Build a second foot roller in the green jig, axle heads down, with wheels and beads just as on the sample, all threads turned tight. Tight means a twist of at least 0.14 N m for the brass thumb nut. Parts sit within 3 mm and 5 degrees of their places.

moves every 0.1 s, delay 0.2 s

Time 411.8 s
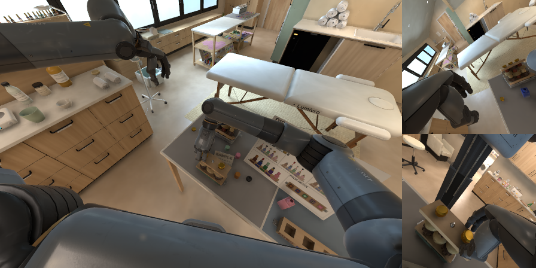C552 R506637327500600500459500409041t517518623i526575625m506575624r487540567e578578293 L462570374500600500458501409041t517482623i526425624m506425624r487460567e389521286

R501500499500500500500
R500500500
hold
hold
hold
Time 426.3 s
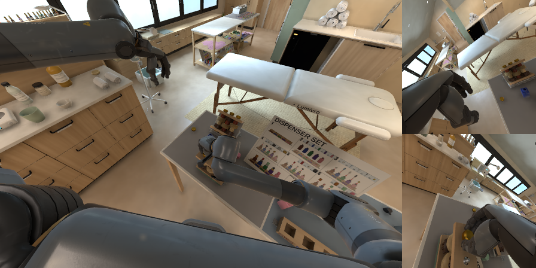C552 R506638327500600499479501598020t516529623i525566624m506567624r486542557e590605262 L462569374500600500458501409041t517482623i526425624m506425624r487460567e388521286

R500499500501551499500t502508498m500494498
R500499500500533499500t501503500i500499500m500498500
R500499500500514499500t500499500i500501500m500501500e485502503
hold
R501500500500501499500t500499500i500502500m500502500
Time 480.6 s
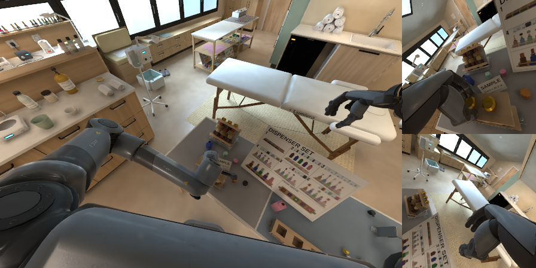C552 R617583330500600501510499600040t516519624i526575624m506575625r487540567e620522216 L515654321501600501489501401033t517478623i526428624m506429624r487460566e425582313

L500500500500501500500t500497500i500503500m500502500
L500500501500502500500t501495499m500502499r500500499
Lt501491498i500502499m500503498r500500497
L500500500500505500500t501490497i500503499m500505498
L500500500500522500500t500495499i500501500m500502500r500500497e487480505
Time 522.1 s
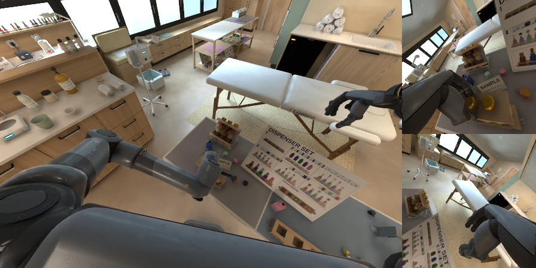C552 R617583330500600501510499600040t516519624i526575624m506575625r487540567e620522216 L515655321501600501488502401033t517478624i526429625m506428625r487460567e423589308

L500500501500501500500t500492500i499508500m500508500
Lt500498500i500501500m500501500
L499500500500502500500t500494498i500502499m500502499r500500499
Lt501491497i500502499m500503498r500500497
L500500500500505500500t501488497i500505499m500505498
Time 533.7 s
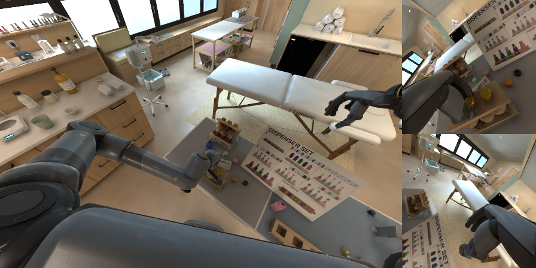C552 R617583330500600501510499600040t516519624i526575624m506575625r487540567e621522217 L515656321500600501431501427021t518472623i525435624m506434624r487460561e413574311

L500499500499531499500t500497500i500501500m500501500r500500501
L500499501499511499500t500501500i500499500m500499500
L500499499499503500500t500501500i500498500m500499500
Lt500501500i500498500m500498500r500500501
L500500500500501500500t500502500i500497500m500497500
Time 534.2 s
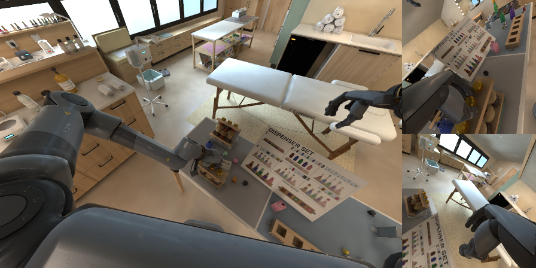C552 R617583330500600501510499600040t516519624i526575624m506575625r487540567e620522216 L515655320501600501403501477024t518474623i525434624m506433625r487460560e414560316

Li500498500m500498500
L500500501500496500500t500508500i501493500m500492500r500500502
L500500500500488500500t499509500i501492500m500492500r500500504
L500500499500473500500i501493500r500500504e490528487
L500500499500458500500t499498500i500499500m500501500r500500504
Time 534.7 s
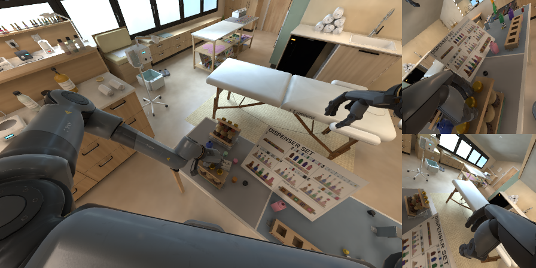C552 R617583330500600501510499600040t516519624i526575624m506575625r487540567e620522216 L515655320501600501405501470038t517481624i526427624m506426625r487460563e413563314

L500499500501451499500t500491500i500504500m500504500r500500502e503544485
L500499500501449499500t500496500i500501500m500502500
L501500501501449500500t500498500m500501500e524542490
L502500501500453500500t500495499i500502500m500503499r500500499
L501500500501471500500t500501500i500502500m500502500r500500501
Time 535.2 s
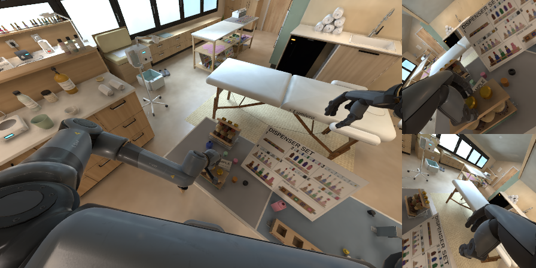C552 R617583330500600501510499600040t516519624i526575624m506575625r487540567e621522217 L515655321502600501463501407035t517478624i526426624m506426625r487460566e417585307

L500500499501489501500t500498500i500501500r500500501
Lt500503500i500501500r500500501
hold
hold
hold
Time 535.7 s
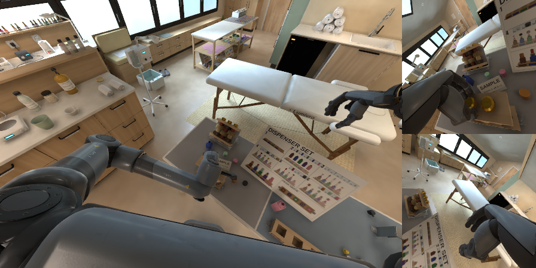C552 R617583330500600501510499600040t516519624i526575624m506575625r487540567e621522217 L515655321501600501489501401032t517477623i526428624m506428625r487460567e422592305

hold
hold
hold
hold
L499501500500501500500t500498500i500502500m500503500
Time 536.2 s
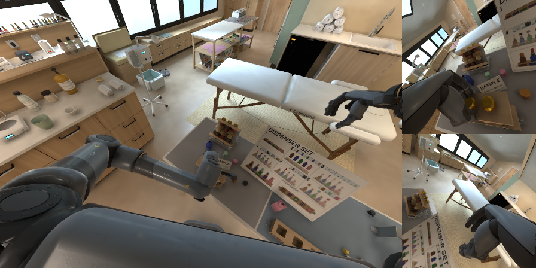C552 R617583330500600501510499600040t516519624i526575624m506575625r487540567e620522217 L515655321501600501489502401034t517478623i526428624m506428625r487460567e422592305

Lt500492500i499507500m500508500
L499500500500501500500t500497500i500503500m500502500
L500500500500502500500t500496500m500502500r500500499
L500500500t501492498i500502499m500502498r500500497
L500500500500504500500t501488497i500504499m500505498e497494504
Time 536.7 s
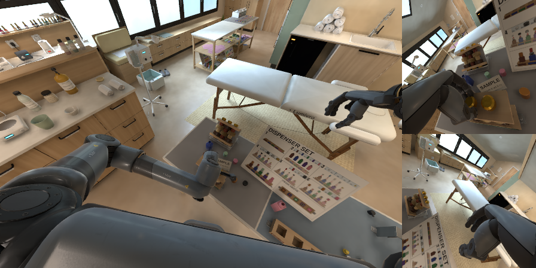C552 R617583330500600501510499600040t516519624i526575624m506575625r487540567e620522217 L515656321501600501486502401026t517474623i525432624m506432625r487460566e421591305

L500500500500520500500t501492498i500503499m500504498r500500497e487481507
L500500500500537500500t500492498i500504499m500505499r500500497
L499499499500545500500t500491498i500505499r500500497
L498499499500547500500m500506499r500500497e481461510
L499500499499546500500t500490498m500506498r500500497
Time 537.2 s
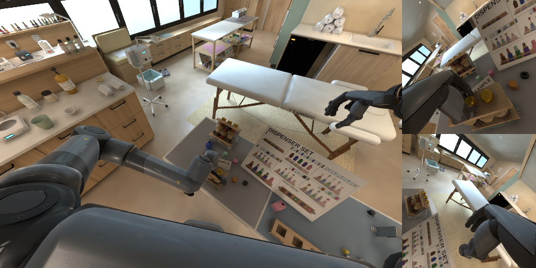C552 R617583330500600501510499600040t516519624i526575624m506575625r487540567e621522217 L515656321501600502443502418022t517472623i525434624m506434624r487460562e414580308

L500499500499543500500t500492498i500504499m500504498r500500498
L500499501499527500500t500497500i500501500m500501500r500500501
L500499500500511500500t500500499i500499500m500499500
L500499500500503500500t500501500i500499500m500499500
L500500499499502499500t500501500i500498500m500498500
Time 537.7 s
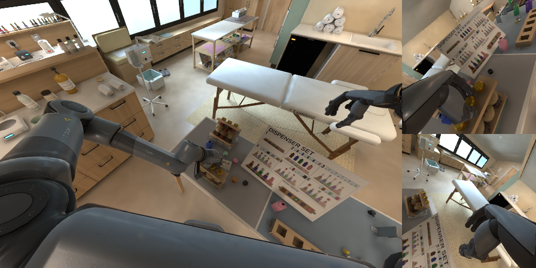C552 R617583330500600501510499600040t516519624i526575624m506575625r487540567e620522216 L514655320500600501407501465023t518473623i525433624m506433624r487460561e412565313

Lt500502500i500498500m500498500
L499500500500500500500i500498500m500498500
L500500501500496500500t500508500i501492500m500492500r500500502
L501500501500489500500t500508500m500492500r500500504e498507497
L500500499500475500500i501493500m500493500r500500504
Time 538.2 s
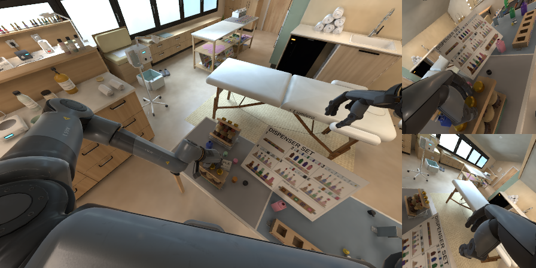C552 R617583330500600501510499600040t516519624i526575624m506575625r487540567e621522216 L515655321501600501407501464031t517477623i526430624m506429624r487460561e412565313

L500499499500462500500t499498500i500502500m500503500r500500504
L500500499500456500500t500495500i500501500m500502500r500500502e508539488
L501500500501454500500t500490499i500503500m500504499r500500499
L501500500501455500500t500498500i500502500m500502500r500500501e524537492
L501500501501458500500t500499500i500501500r500500501
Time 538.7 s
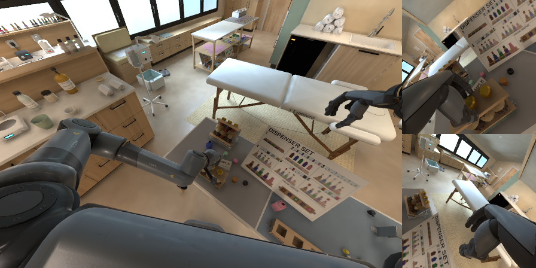C552 R617583330500600501510499600040t516519624i526575624m506575625r487540567e621522217 L515655321502600500458501409033t517476623i526426624m506427624r487460566e415582308

L501500500501473500500t500496500i500503500m500504500r500500499
L500500499t500502500i500499500m500499500r500500501
L499500500500499501500t500497500i500502500m500502500r500500499
Lt500504501i500500501m500499501r500500501
hold
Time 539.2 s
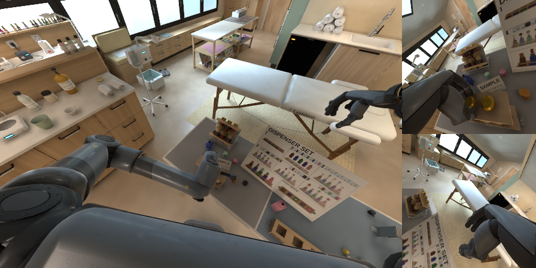C552 R617583330500600501510499600040t516519624i526575624m506575625r487540567e621522217 L514655321501600501489501401030t517475623i526428624m506429624r487460566e422592305

Lm500499500
Lt500501500
hold
hold
hold
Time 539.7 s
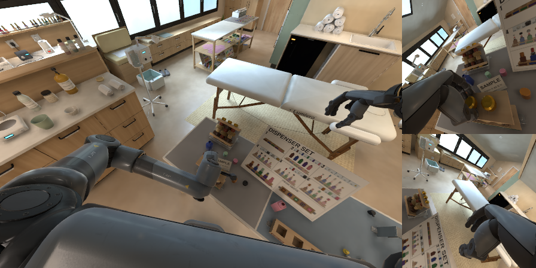C552 R617583330500600501510499600040t516519624i526575624m506575625r487540567e620522217 L514655321501600501488501401033t517478624i526428625m506428624r487460567e422592305

L500500500t500494500i499506500m500505500
L501500500500501500500t500490500m500511500
L501500500500502500500t500495500i499507500m500507500
Lt500501500i499506500m500502500
L500500500500501500500t501486496i499507498m500505497r500500499
L500500500500505500500t503471490i499512496m500511495r500500497
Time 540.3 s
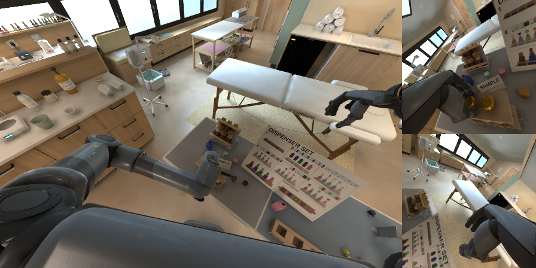C552 R617583330500600501510499600040t516519624i526575624m506575625r487540567e620522217 L515655321501600501487501401024t517475624i525435625m506434625r487460567e421591305

L500500499500522500500t503470489i499512495m500512494e485480507
L500499499500539500500t502474491m500512495r500500497
L499499500500547500500t503472489i499514495m500514494r500500497e475460510
L499499500500549500500t503469487i499516494m500516493r500500497
L499499499500549500500t503466486i499518494m500517493r500500497e490458512
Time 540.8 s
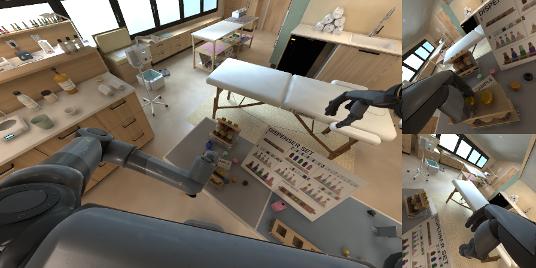C552 R617583330500600501510499600040t516519624i526575624m506575625r487540567e621522217 L515656321500600501441501420019t517471623i525436624m506435624r487460563e414579309

L500499500499546500500t501474491i499514496m500513495
L500499500499529499500t499491498i500506499m500504499r500500501
L501499499500512499500t498500500i500502500m500499500
L500499499500504500500t497501499i500501499m500497500
L500499499500502500500t497501499i500500499m500497500
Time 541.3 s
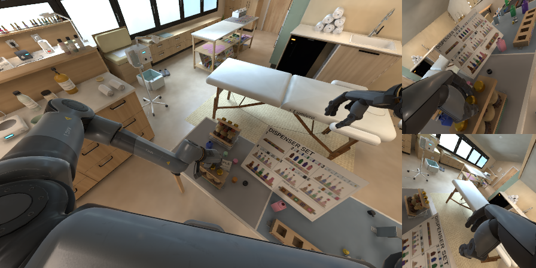C552 R617583330500600501510499600040t516519624i526575624m506575625r487540567e620522216 L514656320501600501405501469020t522471624i525434625m506437624r487460561e412564313

Lt498501500i500498500m500497500
Lt499501500i500497500m500497500
L500500500499496500500t499507500i501492500m500491500r500500502
L500500500499489500500t498512500i501490500m500490500r500500503
L500500500500474500500t498510500r500500504e494525489
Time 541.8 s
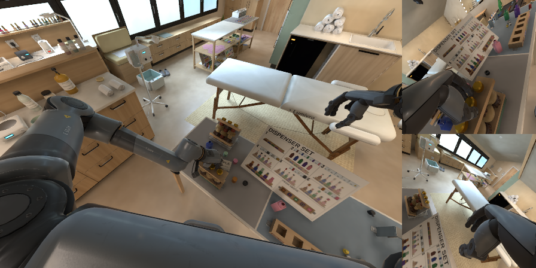C552 R617583330500600501510499600040t516519624i526575624m506575625r487540567e621522217 L515656320501600501404501471027t519475624i525432625m506432624r487460562e413564314

L500500500501460500500t499499500i500502500m500503500
L500499500501454500500t500494500m500505500r500500502e507540487
L500499501500452500500
L502500500500452499500e524540490
L502501500501455500500
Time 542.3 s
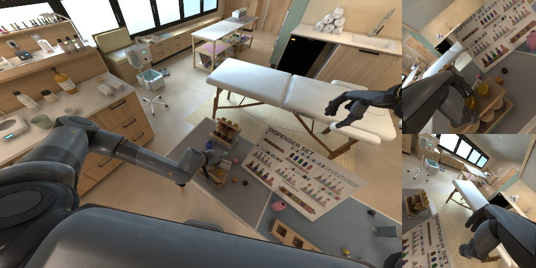C552 R617583330500600501510499600040t516519624i526575624m506575625r487540567e621522217 L515655321501600500448501415034t517479624i526428625m506428624r487460566e414582308

L501500501501472501500
hold
hold
L498500500501500500500
hold
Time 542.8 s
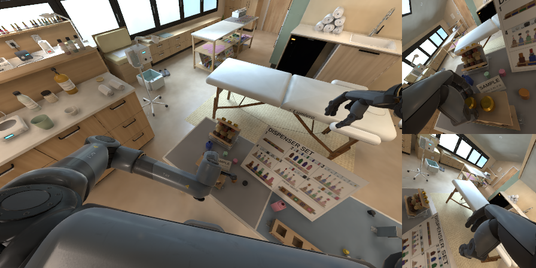C552 R617583330500600501510499600040t516519624i526575624m506575625r487540567e620522217 L515655321501600501488501401033t517478624i526429625m506428624r487460566e421592304

hold
hold
hold
hold
Lt500496500i499505500m500505500
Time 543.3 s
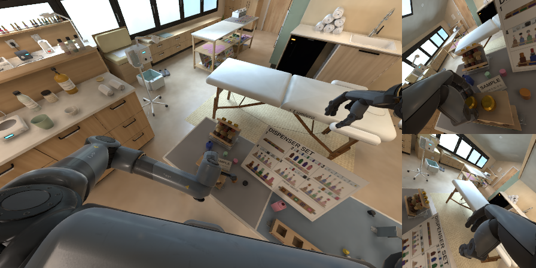C552 R617583330500600501510499600040t516519624i526575624m506575625r487540567e620522216 L515655321501600502488502401033t517478624i526429625m506428624r487460566e421592304

L500499500500501500500t500490500i499510500m500511500
L500499500500502500500t500496499i500502499m500502499
L500500500t501484496i499507498m500507497r500500498
L500500500500501500500t503471489i499512495m500512494r500500497
L500500500500502500500t504465485i499517494m500517493
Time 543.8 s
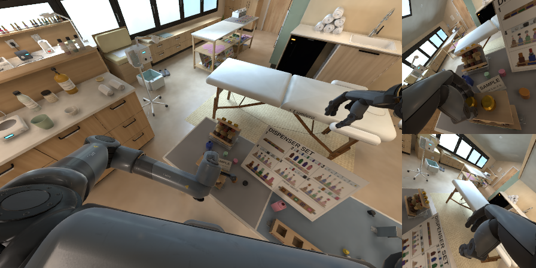C552 R617583330500600501510499600040t516519624i526575624m506575625r487540567e621522217 L515655321501600501487502401022t517472623i525434624m506434624r487460566e421592304

L500500500500502500500t503470488i499516495m500515494r500500497
L500499500500505500500t503468487i499517495m500517494r500500497e498493504
L500499500500519500500t503467486i499518494m500518493e488482507
L500500500500533500500r500500497
L500500499500539500500
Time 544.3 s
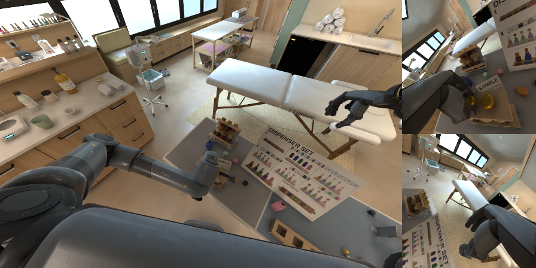C552 R617583330500600501510499600040t516519624i526575624m506575625r487540567e620522217 L515655321501600501473502404019t519471623i525435624m506435624r487460561e419588306

L499500499500538500500t500474490i499513496m500512495e483468508
L500500499500525500500t497492498i500504499m500504499r500500501
L501500499499510500500t495502500i500499500m500499500
L501500499499504500500t495503500i500498500m500498500
Lt495503500i500497500m500498500r500500501
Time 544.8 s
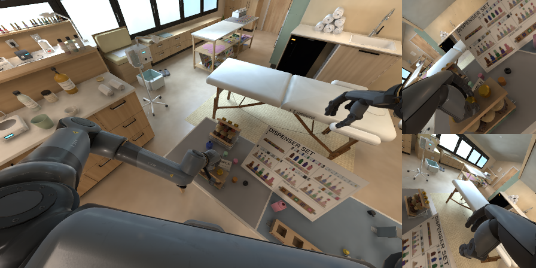C552 R617583330500600501510499600040t516519624i526575624m506575625r487540567e621522216 L515655320501600501429501429020t523472623i525435624m506434625r487460560e412576309

L499500501500502500500t497502500i500496500m500498499
L498500501500501500500t498505500i500495500m500496500r500500501
L499500501500496500500t497505500m500496500r500500503
L500500500500489499500t497505500r500500504
L501499500500477499500t498502500r500500504
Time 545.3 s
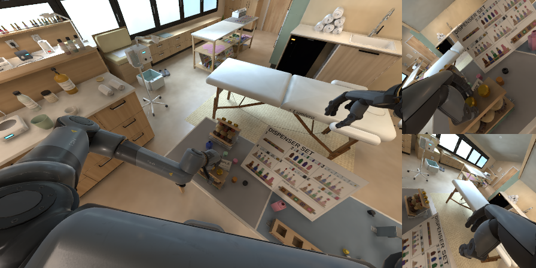C552 R617583330500600501510499600040t516519624i526575624m506575625r487540567e621522216 L515655321501600501429501429030t519477623i526429624m506430624r487460562e412576309

L501499500500466500500r500500503e516527494
L501500499500461500500
L501500499500463500500e525530493
L500500500501476500500
L500500500501491501500
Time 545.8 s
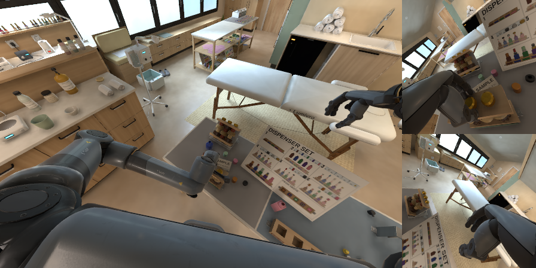C552 R617583330500600501510499600040t516519624i526575624m506575625r487540567e620522217 L515655321502600501485501401033t517479623i526429624m506429624r487460566e420590305

hold
hold
hold
hold
hold
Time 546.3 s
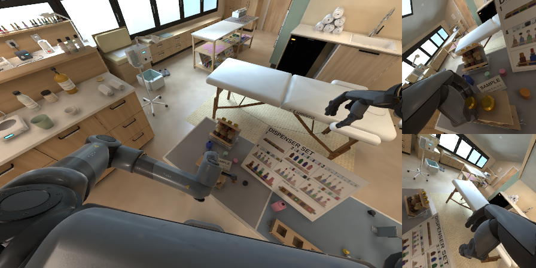C552 R617583330500600501510499600040t516519624i526575624m506575625r487540567e621522217 L515655321501600502489502401033t517479623i526429624m506429624r487460566e422592305

L499500501t499495500i500504500m500505500
L498500501500501500500t499490500i499510500m500510500
L499500500500502500500t500496500i500501500m500501500
Lt501486497i500505499m500505498r500500498
L499500500500501500500t503473490i499510496m500510494r500500497
L500500501500502500500t504466485i499516494m500516492
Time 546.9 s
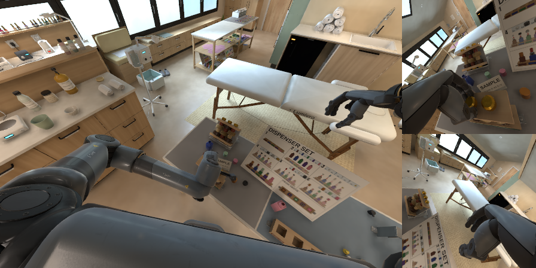C552 R617583330500600501510499600040t516519624i526575624m506575625r487540567e621522216 L514655321501600501487502401024t517474623i525433624m506433625r487460566e421591305

L500499501500502500500t504469487m500516493r500500497
L500499500500505500500t502474491i499515496m500515495r500500497
L500499500500519500500t502479493i499513497m500513496
L500499500500533500500t502476491i499514496m500513495r500500497e479472508
L499499500500539500500t502472489i499516495m500514494
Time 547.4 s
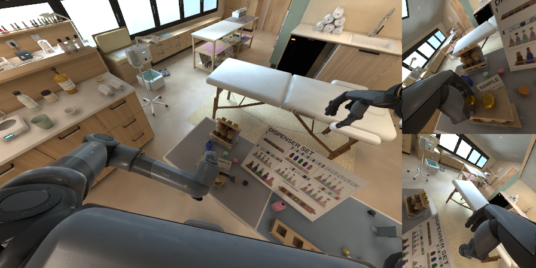C552 R617583330500600501510499600040t516519624i526575624m506575625r487540567e620522216 L514655321501600501478501402020t517470623i525434624m506435624r487460562e418588306

L499500499500538500500t498477492i499513496m500510496
L500499499500525499500t496492498i500505499m500502499r500500501e490478505
L501499499499510499500t499501500i500501500m500497501
L501499499499503500500t499502500i500499500m500496501
L501500499500502500500t499502500m500496501r500500501
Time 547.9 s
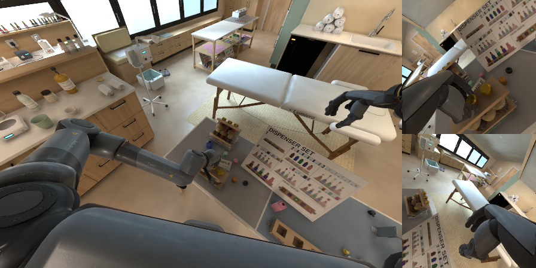C552 R617583330500600501510499600040t516519624i526575624m506575625r487540567e621522216 L514655321501600501429502429020t521472623i525432625m506437623r487460560e412576309

L500500499500502500500t499502500i500498500m500496501
Lt499503500i500497500m500495500
L500500500500496500500i500498500
L500500500500489500500t499503500
L500500500500477500500t498502500r500500503
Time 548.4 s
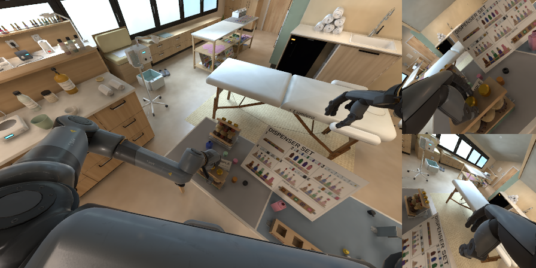C552 R617583330500600501510499600040t516519624i526575624m506575625r487540567e621522217 L514655321501600501428502430029t520475623i526429625m506431624r487460561e411576309

L501500500500466500500m500499500r500500504e516529493
L501500500500461500500t498501500r500500504
L500500500501462500500r500500503e525530493
L500500500501476500500
hold
